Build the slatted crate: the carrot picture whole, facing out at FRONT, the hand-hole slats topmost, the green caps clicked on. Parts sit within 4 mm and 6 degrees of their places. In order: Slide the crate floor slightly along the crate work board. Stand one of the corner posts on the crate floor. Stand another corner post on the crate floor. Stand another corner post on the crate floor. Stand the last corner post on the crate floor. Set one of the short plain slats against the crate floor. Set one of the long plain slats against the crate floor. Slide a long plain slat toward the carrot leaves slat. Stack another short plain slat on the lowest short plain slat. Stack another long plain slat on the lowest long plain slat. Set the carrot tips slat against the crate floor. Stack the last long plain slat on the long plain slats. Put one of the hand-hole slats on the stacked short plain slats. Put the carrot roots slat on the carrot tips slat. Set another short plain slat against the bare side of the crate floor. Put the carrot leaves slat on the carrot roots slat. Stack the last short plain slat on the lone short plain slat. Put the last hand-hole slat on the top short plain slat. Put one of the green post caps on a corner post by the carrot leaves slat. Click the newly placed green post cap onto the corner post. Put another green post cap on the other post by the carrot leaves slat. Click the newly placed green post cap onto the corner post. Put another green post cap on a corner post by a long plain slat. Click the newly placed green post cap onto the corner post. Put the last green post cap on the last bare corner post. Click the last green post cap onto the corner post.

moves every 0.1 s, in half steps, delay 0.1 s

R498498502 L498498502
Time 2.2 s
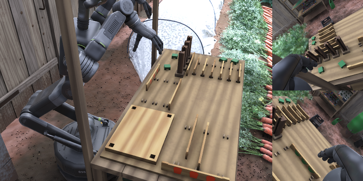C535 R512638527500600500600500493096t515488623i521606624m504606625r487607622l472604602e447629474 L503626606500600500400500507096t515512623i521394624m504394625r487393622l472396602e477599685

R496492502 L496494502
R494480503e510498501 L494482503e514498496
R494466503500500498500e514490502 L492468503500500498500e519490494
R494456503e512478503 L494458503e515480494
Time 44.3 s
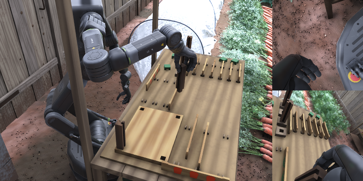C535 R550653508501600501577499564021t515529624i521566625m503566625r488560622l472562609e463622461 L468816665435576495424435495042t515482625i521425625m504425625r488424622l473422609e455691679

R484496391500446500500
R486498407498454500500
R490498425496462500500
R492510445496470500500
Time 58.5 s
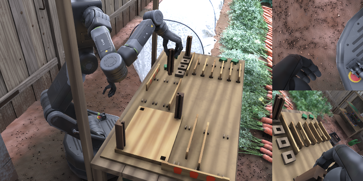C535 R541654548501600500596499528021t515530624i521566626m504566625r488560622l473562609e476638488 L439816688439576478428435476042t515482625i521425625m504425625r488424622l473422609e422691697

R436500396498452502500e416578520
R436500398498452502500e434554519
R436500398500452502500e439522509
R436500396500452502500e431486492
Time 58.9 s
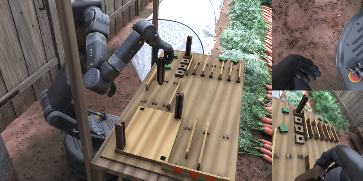C535 R527655526501600500580499560021t515530624i521566626m504566625r488560622l473562609e457657492 L439816687439576478428435476042t515482625i521425625m504425625r488424622l473422609e422691697

R438498398498452502500e440468485
R439498400498452502500e450460483
R443496408500456502500e466466486
R453496423500464502500e485474490
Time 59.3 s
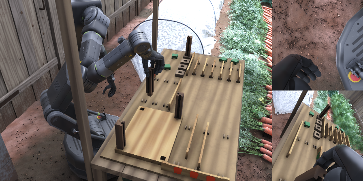C535 R513655503501600501554499584021t515530624i521566626m504566625r488560622l473562609e443653491 L439816687439576478428435476042t515482625i521425625m504425625r488424622l473422609e423691697

R465500440498470502500e485472490
R477510460498480502500e481470490
R487520475498488502500e483484496
R495526491498494500500
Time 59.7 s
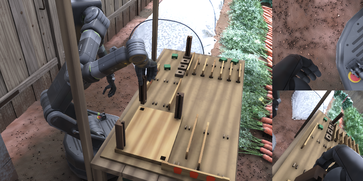C535 R505657491501600501537499593021t515530624i521566626m504566625r488560622l473562609e439648489 L439816687439576478428435476042t515482625i521425625m504425625r488424622l473422609e423691697

R500526500
hold
hold
hold
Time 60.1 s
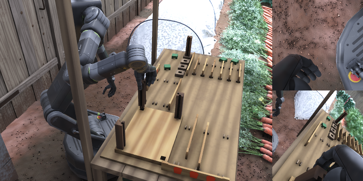C535 R505661490501600500535499594021t515530624i521566626m504566625r488560622l473562609e437649489 L439816687439576479428435476042t515482625i521425625m504425625r488424622l473422609e422691697

R500498502
hold
R502500504500500502500
R504504504502498504500
R502508504502498504500
R502508504
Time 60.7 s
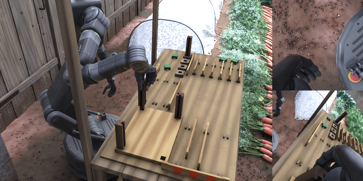C535 R505662490500600501535499594021t515530624i521566626m504566625r488560622l473562609e438649489 L439816687439576478428435476042t515482625i521425625m504425625r488424622l473422609e423691697

R500510504
R500510502
R500506502
hold
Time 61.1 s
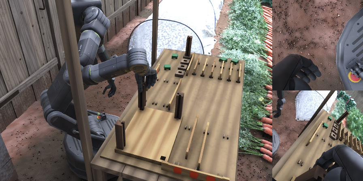C535 R505665490499600502534499594021t515530624i521566626m504566625r488560622l473562609e437650490 L439816687439576478428435476042t515482625i521425625m504425625r488424622l473422609e423691697

hold
Rt500511497i500492498m500496499
hold
hold
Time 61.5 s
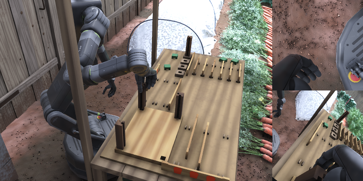C535 R505665490499600502534499594022t515530624i521566626m504566625r488560622l473562609e437650490 L439816687439576478428435476042t515482625i521425625m504425625r488424622l473422609e423691697

R502496504
hold
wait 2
R500504504
R500512504
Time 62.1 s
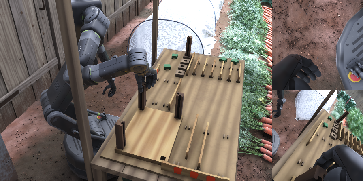C535 R505665491499600502534499594022t515530624i521566626m504566625r488560622l473562609e437650490 L439816687439576479428435476042t515482625i521425625m504425625r488424622l473422609e423691697

R502514502
R502512502t501508498i500494498m500497499
R500506504t500503500i500498500m500499500
Rt500499500i500501500m500501500r500501500l500501500
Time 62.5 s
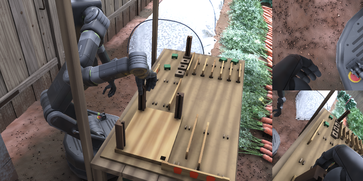C535 R505668491499600502534499594022t515529624i521566625m504566625r488560622l473562609e437651490 L439816687439576479428435476042t515482625i521425625m504425625r488424622l473422609e422691697

Rt500499500i500502500m500502500r500502500l500502500
R502500502t500499500i500502500m500502500r500503500l500503500
Rt500498500i500503500m500503500r500503500l500503500
Rt500494500i500505500m500505500r500507500l500507500
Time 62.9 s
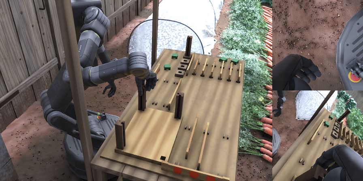C535 R505669491499600502534499594026t515527625i521568626m504568625r488563622l473565609e436651491 L439816687439576479428435476042t515482625i521425625m504425625r488424622l473422609e423691697

Ri500504500m500503500r500510500l500509500
Ri500502500r500508500
Rl500504500
hold
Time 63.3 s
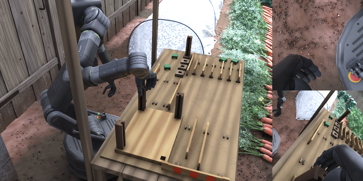C535 R505669491499600502534499594035t515522625i521572626m504572625r488572622l473574609e436651491 L439816687439576478428435476042t515482625i521425625m504425625r488424622l473422609e423691697

hold
R500480502
R500462504
R502444504
R503434506t500499500i500501500m500501500r500501500l500501500
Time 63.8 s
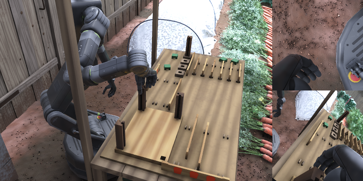C535 R505665491499600502534499594036t515522625i521572626m504572625r488573622l472574609e437650490 L439816687439576479428435476042t515482625i521425625m504425625r488424622l473422609e423691697

R510444519
R520464538l500501500
R535484562e515490494
R545496581
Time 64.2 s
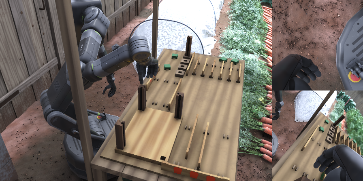C535 R507654494499600502534499594037t514521625i521573626m503573626r488574622l472575609e442646488 L439816687439576479428435476042t515482625i521425625m504425625r488424622l473422609e423691697

R553500599500502500500
R560500608
R563502612
R563502614500500498500e564488497
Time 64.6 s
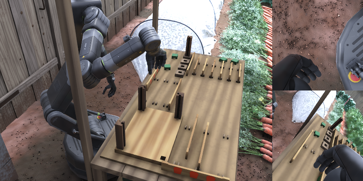C535 R518654514499600501535500594037t514521625i521573626m503573626r488574622l472575609e449644486 L439816687439576478428435476042t515482625i521425625m504425625r488424622l473422609e423691697

R563502614e570480498
R563502612
R563502614
R563502614
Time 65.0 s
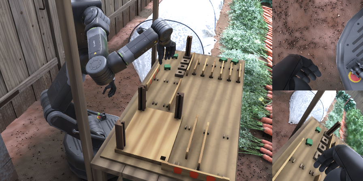C535 R532654538499600500535500594037t514521625i521573626m503573626r488574622l472575609e464638485 L439816687439576479428435476042t515482625i521425625m504425625r488424622l473422609e423691697

R563502612
R563502614
R563502614
R563502612
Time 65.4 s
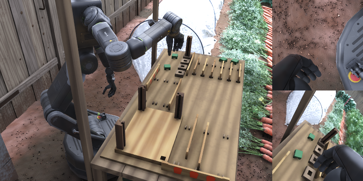C535 R545655562499600500535500594037t514521625i521573626m503573626r488574622l472575609e484622488 L439816687439576479428435476042t515482625i521425625m504425625r488424622l473422609e423691697

R565502611500502498500
R565502611
R563502612e583422595
R563502612e576432606
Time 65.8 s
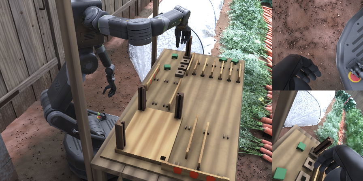C535 R559656586499600500535501594037t514521625i521573626m503573626r488574622l472575609e505602503 L439816687439576479428435476042t515482625i521425625m504425625r488424622l473422609e423691697

R563502612e569448613
R563502610
R555500596
R545500581
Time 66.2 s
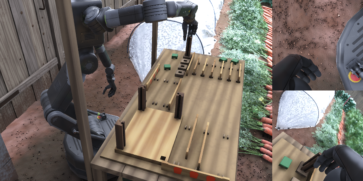C535 R572657609499600500535501594037t514521625i521573626m503573626r488574622l472575609e520591526 L439816688439576478428435476042t515482625i521425625m504425625r488424622l473422609e422691697

R533500561
R520498536
R510496517
R503496506500500498500
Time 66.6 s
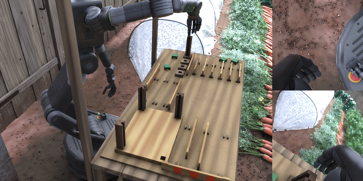C535 R580657623499600500535500593037t514521625i521573626m503573626r488574622l472575609e527591541 L439816688439576478428435476042t515482625i521425625m504425625r488424622l473422609e423691697

hold
R498498498
R498500498
R498510498
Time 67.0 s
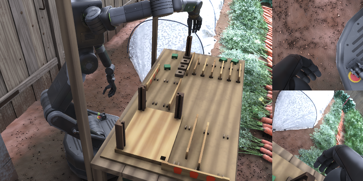C535 R580657624500600500535500594037t514521625i521573626m503573626r488574622l472575609e527591542 L439816688439576478428435476042t515482625i521425625m504425625r488424622l473422609e422691697

R496522498
R496536498
R498542498t501502500i500498500m501499500r500498500l500498500
R500538498m501498500
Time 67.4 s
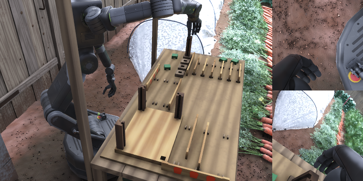C535 R580662623500600500535500594037t514521625i521573626m503573626r488574622l472575609e527593541 L439816688439576478428435476042t515482625i521425625m504425625r488424622l473422609e422691697

R500526500m500498500l500499500
R498512500
hold
hold
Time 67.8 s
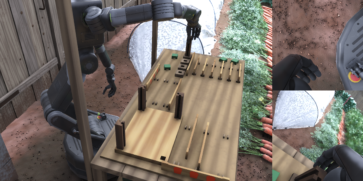C535 R580668623500600500535500594034t515523625i521571626m504571625r488572622l472574609e528596542 L439816688439576478428435476042t515482625i521425625m504425625r488424622l473422609e422691697

Rt500503500i500496500m500497500r500497500l500498500
Rt500505500i500494500m500495500r500495500l500495500
Rt500505500i500494500m500495500r500495500
Rt500505500i500494500m500494500r500495500l500495500
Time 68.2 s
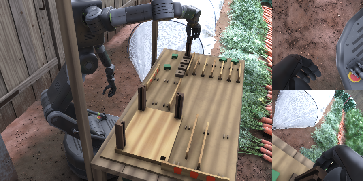C535 R580668623500600500535500594026t515526625i521567626m504567626r488568622l472571609e528596542 L439816688439576478428435476042t515482625i521425625m504425625r488424622l473422609e422691697

Rt499500500i500498500m500494500r500495500l500495500
Rt500503499i500497499m500499499r500493500l500493500
Rt500509498i500496499m500500499
Rt501515496i500494498m500499498
